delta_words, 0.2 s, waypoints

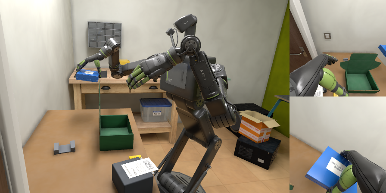R -312 270 1161, -17 98 -11, -97 -18 -15, 96, tips 15 -13 122, 21 113 119, 4 112 122, -12 112 119, -28 107 101. L 2 190 762, -30 81 51, 87 2 49, 96, tips 15 12 123, 21 -106 124, 4 -106 125, -13 -107 122, -28 -104 102. Base. Camera 547, 2 32 95, 100 -5 0

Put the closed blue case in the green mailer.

R right 80 up 60 away 10 cw 2 tipright 1t497530503i499479506m500486502r500489503l500500500 L right 20 down 30 near 20 tipnear 16 cw 5 B500500500
